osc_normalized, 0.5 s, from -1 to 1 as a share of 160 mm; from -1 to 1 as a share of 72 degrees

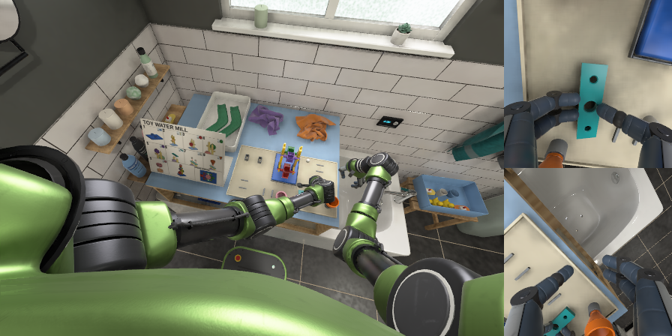R 581 -371 86, 1 -16 -99, -57 -81 13, 42, tips 0 -30 145, 12 29 146, -12 29 147. L 493 -200 15, 0 0 -100, 100 8 0, 20, tips 0 19 127, 12 -18 129, -12 -18 129. Base. Camera 98 11 928, 47 10 -88, 21 -98 0

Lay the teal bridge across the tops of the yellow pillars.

[0.173, 0.113, 0.130, -0.056, -0.015, 0.489, 0.34, 0.000, 0.000, 0.000, 0.000, 0.000, 0.000, 0.000, 0.000, 0.000, 0.124, 0.231, 0.552, 0.011, -0.018, -0.015, 0.91, 0.000, -0.008, 0.004, 0.000, 0.006, 0.003, 0.000, 0.008, 0.002, 0.000, 0.000, 0.000]
